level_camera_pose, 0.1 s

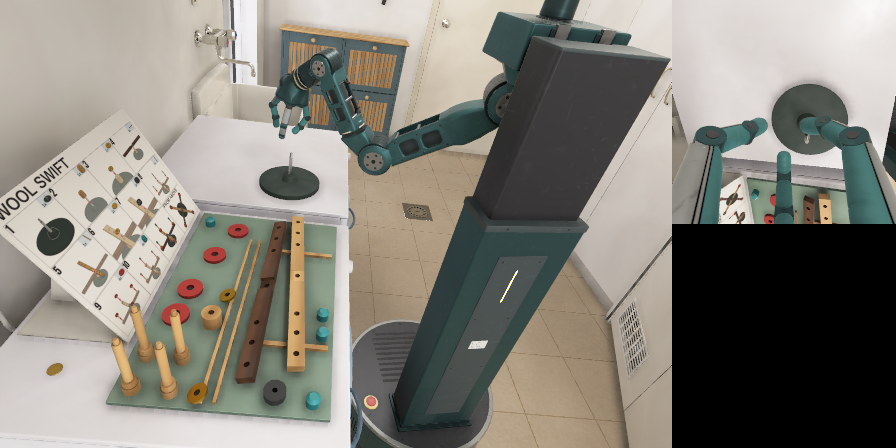R -96 458 1079, -19 97 13, 80 23 -56, 45, tips 0 -31 153, 27 15 152, -27 15 153. Base. Camera 621, 7 58 81, 99 -12 0
R476614520481597513580523444045t500500500i500500500m500500500 B500500500

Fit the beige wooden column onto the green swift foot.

R476614519481597514580524444046i499500500m501500500 B468501476
